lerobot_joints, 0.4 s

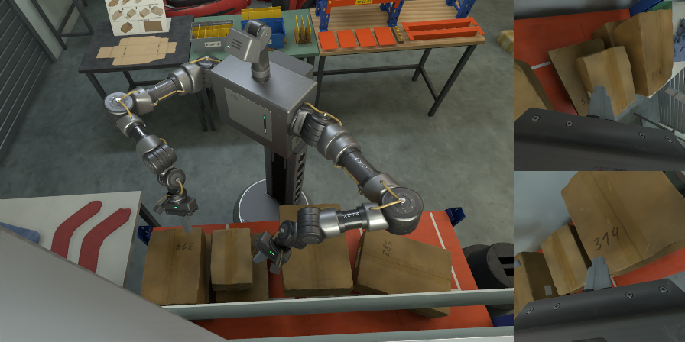R joints 101 11 -103 101 -50 -12 -22, 566 50 293, 34 45 -83, 40 -86 -30, 0. L joints 115 67 -121 126 -45 -5 -23, 499 317 291, 42 -38 -83, 9 -89 46, 0. Torso joints 830. Base. Camera 702 552 1318, -39 -37 -84, -62 78 -6
{"right_j1.pos": 100.8, "right_j2.pos": 11.4, "right_j3.pos": -103.0, "right_j4.pos": 100.6, "right_j5.pos": -49.7, "right_j6.pos": -12.1, "right_j7.pos": -22.2, "right_grip.pos": 0, "left_j1.pos": 115.4, "left_j2.pos": 67.4, "left_j3.pos": -121.5, "left_j4.pos": 125.7, "left_j5.pos": -44.7, "left_j6.pos": -4.9, "left_j7.pos": -23.4, "left_grip.pos": 0, "t1.pos": 829.8, "forward.pos": 0.0, "left.pos": 0.0, "turn_left.pos": 0.0}

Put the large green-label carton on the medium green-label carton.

{"right_j1.pos": 102.5, "right_j2.pos": 7.2, "right_j3.pos": -102.4, "right_j4.pos": 108.8, "right_j5.pos": -54.7, "right_j6.pos": -17.5, "right_j7.pos": -4.5, "right_grip.pos": 0, "left_j1.pos": 117.6, "left_j2.pos": 76.8, "left_j3.pos": -121.9, "left_j4.pos": 123.1, "left_j5.pos": -47.1, "left_j6.pos": 7.0, "left_j7.pos": -38.0, "left_grip.pos": 0, "t1.pos": 829.6, "forward.pos": -0.2, "left.pos": 0.0, "turn_left.pos": 0.0}
